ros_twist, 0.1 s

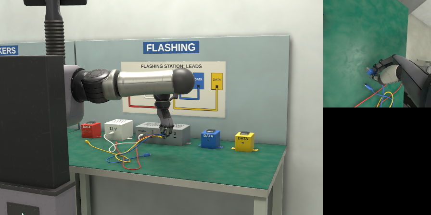R 390 -268 98, 34 40 -85, -54 -66 -52, 2, tips 12 33 104, 20 47 105, 5 48 106, -8 32 49. Base. Camera -1080 -850 452, 92 37 -15, 37 -93 -2

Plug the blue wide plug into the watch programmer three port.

twist: {linear: {x: 0.032, y: 0.006, z: -0.017}, angular: {x: 0.22, y: -0.09, z: 0.09}}
gripper: {position: 0.000}
thumb: {thumb_x: 0.000, thumb_y: 0.000, thumb_z: 0.000}
index: {index_x: 0.000, index_y: 0.000, index_z: 0.000}
middle: {middle_x: 0.000, middle_y: 0.000, middle_z: 0.000}
ring: {ring_x: 0.000, ring_y: 0.000, ring_z: 0.000}
cmd_vel: {linear: {x: 0.000, y: 0.000}, angular: {z: 0.00}}
